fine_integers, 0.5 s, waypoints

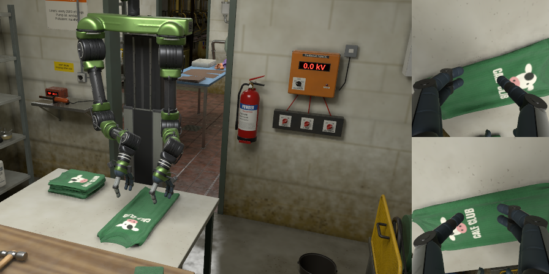R 457 135 912, 0 0 -100, -99 13 0, 59, tips 0 -39 145, 12 38 147, -12 38 147. L 459 325 912, 0 -1 -100, 91 -42 0, 60, tips 0 39 145, 12 -38 147, -12 -38 147. Base. Camera 1926 909 1768, -91 -24 -33, -27 96 4
45724,13520,91185,20715,-23598,-57,5926,0,-3852,14520,1152,3772,14657,-1151,3797,14655,45893,32519,91192,26396,16918,-38,5956,0,3896,14541,1152,-3760,14659,-1151,-3779,14658,0,0,0

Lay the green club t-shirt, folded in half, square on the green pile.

45645,15990,85965,21730,-22692,40,5990,0,-3879,14522,1152,3848,14660,-1151,3833,14659,46036,29475,86799,23536,20687,-5,6009,0,3924,14543,1152,-3797,14662,-1152,-3834,14659,-12,-18,-5
